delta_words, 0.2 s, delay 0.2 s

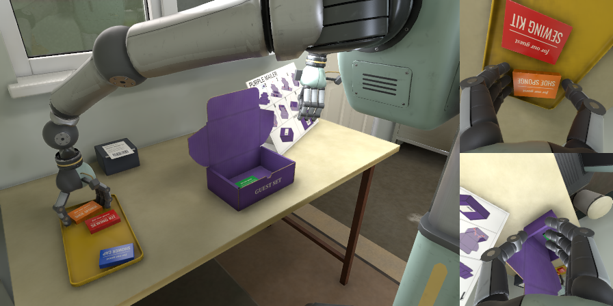R 232 339 914, -14 98 -11, 14 -9 -99, 30, tips 0 -25 145, 23 23 147, 0 23 146, -23 23 147. L -409 523 674, 1 100 2, -60 2 -80, 87, tips 0 54 145, 23 -51 147, 0 -52 147, -23 -52 146. Base. Camera 544, -1 46 89, 100 2 0

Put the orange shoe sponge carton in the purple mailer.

R left 1 tipaway 0 open 1t500500500i500500500m500500500r500500500 L down 4 near 1 tipaway 0 close 24t500487500i500511500m500511500r500512500 B500500500
